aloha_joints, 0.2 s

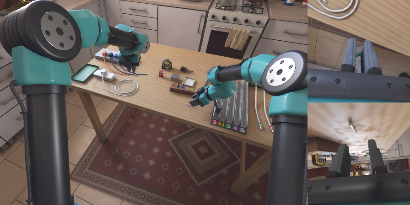R joints -5 52 84 32 33 86, 714 -88 54, 21 61 -76, -95 32 -1, 34. L joints -8 36 90 -31 46 27, 721 252 218, 24 1 -97, 2 -100 0, 13. Camera 49 15 702, 68 13 -72, 18 -98 0
[-0.134, 0.632, 1.576, -0.540, 0.797, 0.470, 0.14, -0.095, 0.912, 1.472, 0.561, 0.578, 1.497, 0.36]

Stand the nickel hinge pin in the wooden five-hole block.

[-0.133, 0.633, 1.576, -0.540, 0.797, 0.470, 0.14, -0.091, 0.937, 1.452, 0.565, 0.582, 1.482, 0.18]
